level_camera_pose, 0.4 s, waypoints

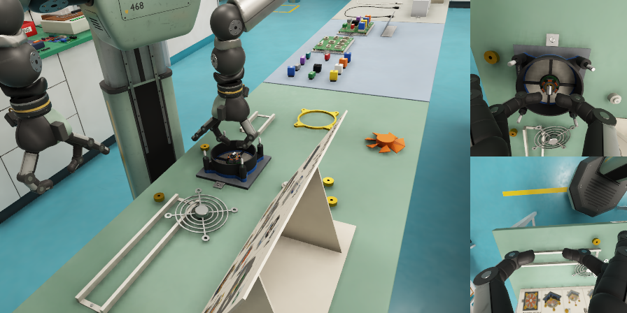R -369 410 592, -1 100 0, 44 0 90, 40, tips 0 -30 129, 23 103 129, 0 28 131, -23 102 129. L -43 507 834, -3 100 2, 88 3 -48, 18, tips 0 19 128, 23 -103 129, 0 -17 131, -23 -103 129. Base. Camera 573, -4 54 84, 100 8 0
R408603398499600500544500590040t500500500i500500500m500500500r500500500 L489627458497600502588503452018t500500500i500500500m500500500r500500500 B500500500

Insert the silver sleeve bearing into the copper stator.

Ri500499500 L489634459497600501587503452018i500501501r500501500
